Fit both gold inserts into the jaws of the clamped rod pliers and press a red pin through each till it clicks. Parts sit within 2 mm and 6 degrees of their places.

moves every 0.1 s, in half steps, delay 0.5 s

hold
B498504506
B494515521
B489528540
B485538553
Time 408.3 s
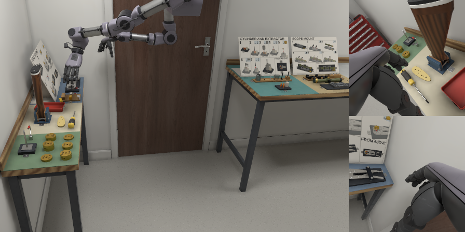C528 R392662763488599498419492559096t515488623i526605624m505606625r484606622l460602603e499626756 L362668658489599501510500600096t515512623i526395624m505394625r484394622l460398603e442585659

B484540556
B487534547
B491523532
hold
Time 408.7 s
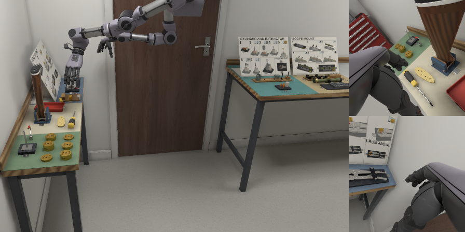C528 R392662756488599498417491556096t515488623i526605624m505606625r484606622l460602603e499626754 L366667650489599501506500600096t515512623i526395624m505394625r484394622l460398603e445585656

hold
hold
hold
hold
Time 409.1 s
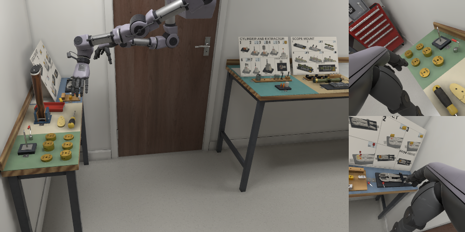C528 R395662723489599496410492543096t515488623i526605624m505606625r484606622l460602603e500626738 L385668615489599499492500600096t515512623i526395624m505394625r484394622l460398603e461585633

hold
hold
hold
hold
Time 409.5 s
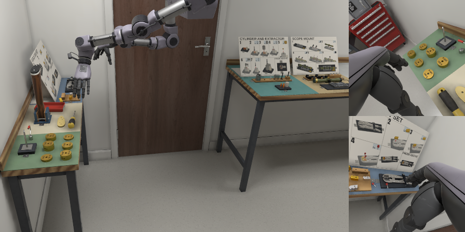C528 R395662722489599496410491542096t515488623i526605624m505606625r484606622l460602603e501626736 L386668614489599499491500600096t515512623i526395624m505394625r484394622l460398603e464585630

Rm500487500r500495501
Rm500461491r502472499l503485506
Rm500444468r505441477l510454501
Ri500499500m500454454r504442451l513438477
Rm500477460r502467452l509454453
Rr500492468
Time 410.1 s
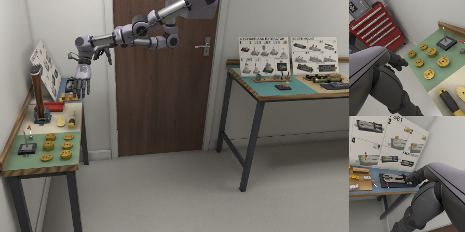C528 R395662722489599496410492542096t515488623i526605624m505606625r484606622l460602603e501626736 L386668613489599499491500600096t515512623i526395624m505394625r484394622l460398603e464585630

Rm500499493
Rr500500494l500500495
R497500499500498500500t500503501i499493501l500501496 L503502496
R491496496502492499500t500506501i499490501r500500499 L509508491499498498500
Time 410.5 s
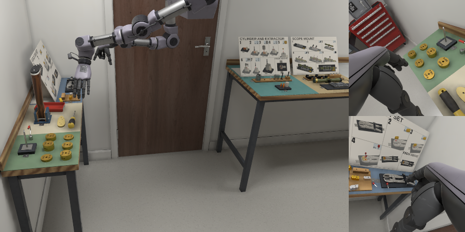C528 R395662722489599496410491542075t515488623i526605625m505550596r489548599l470555603e501626736 L386668613489599499491500600096t515512623i526395624m505394625r484394622l460398603e464585630

R480492492504482498500t500509501i499488501 L516518480498496496500
R466484487505468497500t500510500i499489500 L527528465497496495500e507510483
R454478482508454498500t500510500i499489500 L540538452498494492500e519528481
R445468477511442499500t500510500i499489500 L557552440496492488500e525536475
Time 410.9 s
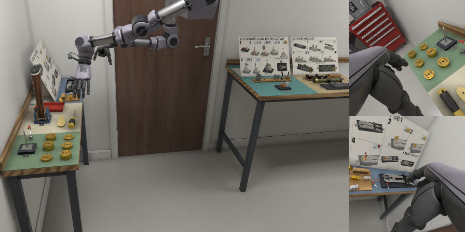C528 R395662722489599496410491542072t515488623i526604624m505544575r489540567l473537563e501626736 L386668613489599499491500600096t515512623i526395624m505394625r484394622l460398603e464585630

R437460475513434502500t500511500i499490500 L564554432496490488500e522532470
R434450474515432508500t500511500i499490500 L569556429495490487500e526532468
R439446476515432510500t500512500 L570552431495490487500e526526468
R441442475516432514500t500510500i500495500 L576552430495490487500e526530468
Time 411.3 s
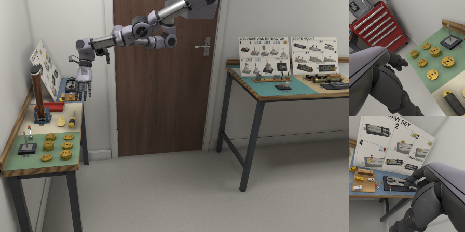C528 R391661720490599496405492530055t515497624i524591626m505544575r489540566l473538559e497626737 L389671609491600498489501599096t515512623i526395624m505394625r484394622l460398603e465587628

R442436476517434518500t500508500i500496500 L577548432493490488500
R444432475517434523500t500503500i499492499m500500499r500500499 L580546433493490488500
R448428478516436526500t500498500i500499500r500499500 L582546433495490487500
R452424478516438530500t499500500i500500501r500499500 L582542436495492487500
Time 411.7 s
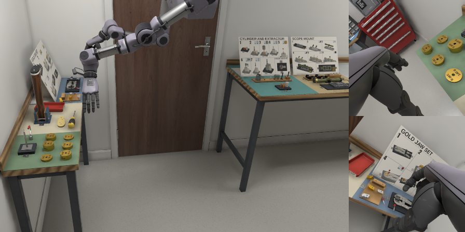C528 R379653716489599502402490486036t515510624i523577626m505544575r489540566l473538559e483625742 L401681596500600495483505598096t515512623i526395624m505394625r484394622l460398603e470593622

R454420477515440533500t500505499i500497499r500500501 L583538435493492488500
R459416479516440534500t501519496i498482495m500500498r500501498l500500498 L589536437493492488500
R462414480515442537500t500502500i500501500m500500501r500501500l500499500 L588532440493492488500
R466410479514444540500m500500501l500500501 L589530441493492488500
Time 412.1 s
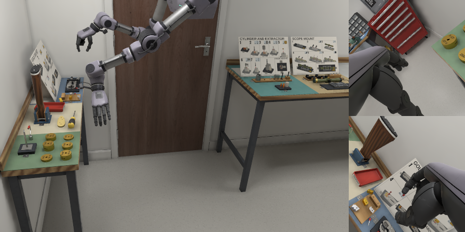C528 R366640711475597506421484441022t515520624i523570625m505544574r489540566l473538559e469621748 L418692581509599491476511597096t515512623i526395624m505394625r484394622l460398603e476599616

R472412481513450541500l500500501 L584526444493492488500
R480420484511456537500 L576520451496492488500
R486436487507466530500 L559514462495494491500
R491454491505476522500 L543510475496496493500
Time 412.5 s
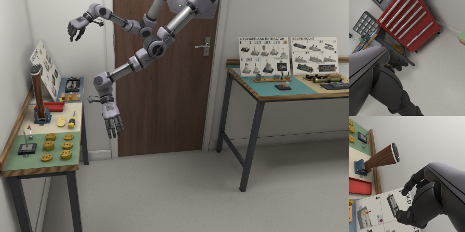C528 R356623706453588501459479411014t515526623i522564624m505544573r489540566l473538559e457615753 L436700568519597488472517594096t515512623i526395624m505394625r484394622l460398603e483605610

R495474496502486512500 L525506487
R496486497501494506500
hold
hold
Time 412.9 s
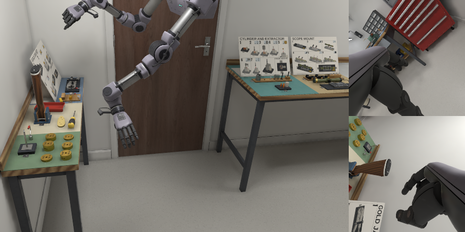C528 R349605701432572488499483401020t515523624i523570626m505544574r489540566l473538560e447608759 L453705556528595486468523592096t515512623i526395624m505394625r484394622l460398603e490608604

hold
L500500500
hold
R500504500 L500502500e494498497
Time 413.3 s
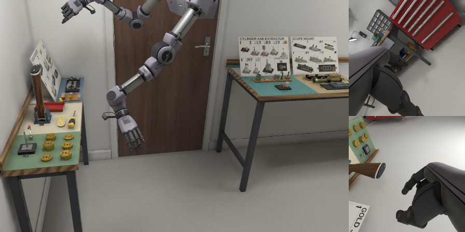C528 R348598700426564481513486402020t515522624i523570626m505544574r489540566l473538559e444604761 L460707552531594485467526591096t515512623i526395624m505394625r484394622l460398603e492609602

R500510500e500508500 L500508500e494502497
R500516500e500516500 L500514500e496512497
R500522500e498524501 L502524499e500524500
R500528500e498530501 L500530500e500532500
R500536500e498538501 L500536500e500538500
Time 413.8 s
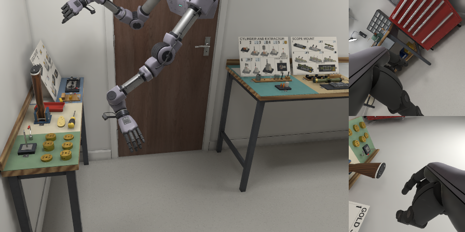C528 R348598700426564482512486402020t515522624i523570626m505544574r489540566l473538559e444605761 L460707552531594485467526591096t515512623i526395624m505394625r484394622l460398603e492609602

R500540500e500540500 L500542500e486528494
R500548500e503544501 L500550500e479526491
R500554500e504548500 L497554499e488534495
R500556500e503550501 L498554501e499546498
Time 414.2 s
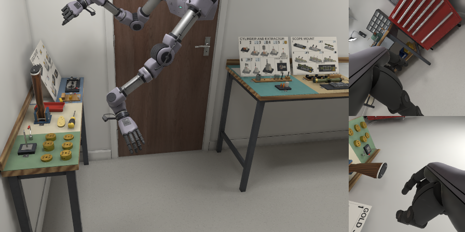C528 R347601700426564482512486402020t515522624i523570626m505544574r489540566l473538559e444607761 L460710552531594485467526591096t515512623i526395624m505394625r484394622l460398603e491611602

R500548500e502546499 L500550500e502546499
R500546500e500546500 L499548498e500546500
R500546500e500546500 L497550499e502546499
R500546500e500546500 L499550498e500546500
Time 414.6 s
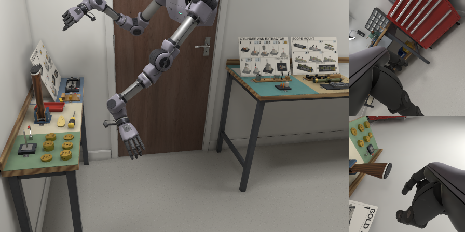C528 R347609700426564482512486402020t515522624i523570626m505544574r489540566l473538559e444616761 L460718552531594484467526591096t515512623i526395624m505394625r484394622l460398603e489617601

R500546500e500546500 L499548498e500546500
R500550500e502548499 L497552499e502548499
R500550500e502546499 L497550499e503548501
R500548500e500546500 L498550501e503546501
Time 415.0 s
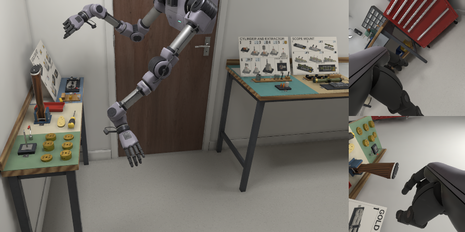C528 R347620700426564482512486402020t515522624i523570626m505544574r489540566l473538559e445626761 L460729552530594485468525591096t515512623i526395624m505394625r484394622l460398603e489627601

R500544500e500544500 L497546499e500546500
R500544500e500544500 L497548499e500544500
R500546500e500546500 L499550498e500546500
R500548500e502548499 L500552500e502548499
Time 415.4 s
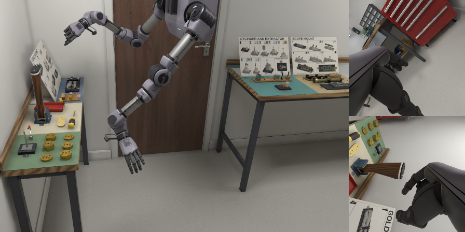C528 R347631700426564482512486402020t515522624i523570626m505544574r489540566l473538559e445636761 L460739552530594485468525591096t515512623i526395624m505394625r484394622l460398603e489637601

R500550500e502546499 L499550498e503548501
R500550500e502548499 L497552499e503548501
R500544500e500546500 L497548499e500546500
R500546500e500546500 L500550500e500546500
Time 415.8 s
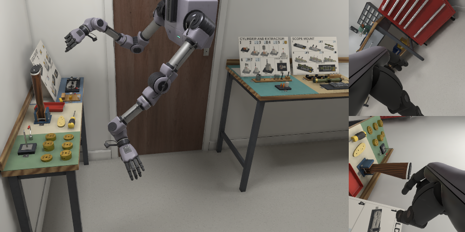C528 R347640700426564482512486402020t515522624i523570626m505544574r489540566l473538559e445646761 L460749552530594485468525591096t515512623i526395624m505394625r484394622l460398603e489647601

R500546500e500546500 L497548499e500546500
R500548500e500546500 L497548499e500546500
R500548500e500546500 L497548499e500546500
R500550500e502548499 L500552500e502548499
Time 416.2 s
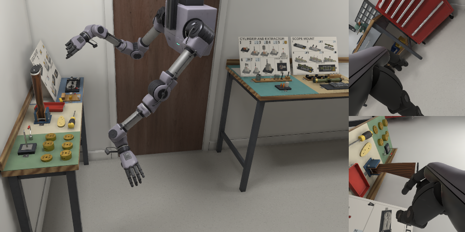C528 R348650700426564482512486402020t515522624i523570626m505544574r489540566l473538559e445656761 L460759552530594485468525591096t515512623i526395624m505394625r484394622l460398603e489657601

R500548500e502548499 L500552500e500548500
R500548500e500546500 L500550500e502548499
R500548500e500546500 L497550499e500548500
R500548500e500546500 L497548499e500546500
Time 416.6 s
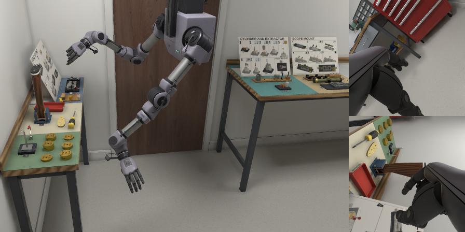C528 R348660700426564482512486402020t515522624i523570626m505544574r489540566l473538559e445666761 L460769552530594485468525591096t515512623i526395624m505394625r484394622l460398603e489667601

R500548500e502548499 L499550498e500546500
R500548500e500548500 L499550498e502548499
R500548500e500548500 L499552498e503548501
R500546500e500546500 L497550499e501546502
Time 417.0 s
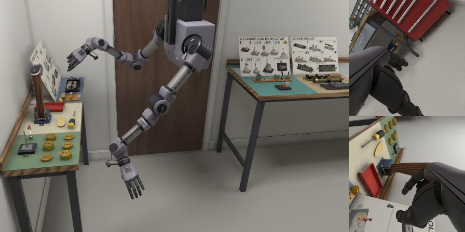C528 R348670700426564482512486402020t515522624i523570626m505544574r489540566l473538559e445676761 L460779552531594485468525591096t515512623i526395624m505394625r484394622l460398603e489677601

R500546500e500546500 L498548501e500546500
R500542500e497546499 L498542501e501548502
R500534500e496540500 L497534499e521562509
R500526500e497530499 L499526498e521550509
